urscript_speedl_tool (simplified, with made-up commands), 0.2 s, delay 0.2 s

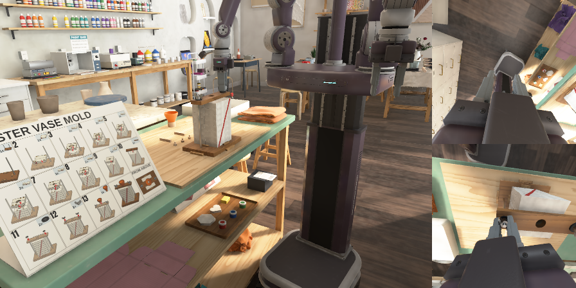R 22 208 1270, 0 100 0, -26 0 -97, 17. L 434 151 796, 0 100 1, -94 0 35, 42. Base. Camera 1307, -1 34 94, 100 3 0

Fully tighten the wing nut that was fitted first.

right: speedl(in_tool([0.000, 0.000, 0.000, 0.00, 0.01, 0.16]), a=5)
right: rq_move(223)
left: speedl(in_tool([0.000, 0.000, 0.000, 0.00, 0.00, 0.00]), a=5)
left: rq_move(141)
set_base([0.000, 0.000, 0.00])
